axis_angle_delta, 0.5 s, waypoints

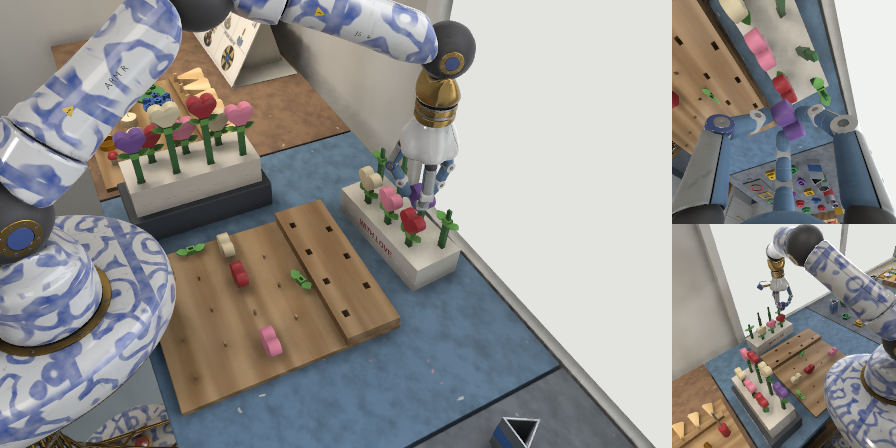R 619 -95 197, -1 -1 -100, 47 -88 0, 27, tips 0 -21 146, 20 11 147, -18 9 146. Base. Camera 129 -568 792, 40 58 -71, 84 -54 4

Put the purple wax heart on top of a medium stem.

position: 5.4 -2.0 -0.2; rotation: 0.02 -0.34 0.94 1.1; gripper: 1.0; thumb: 0.0 0.3 -0.1; index: -0.7 -0.3 -0.3; middle: 0.4 -0.1 -0.1
base: 0.0 0.0 0.0
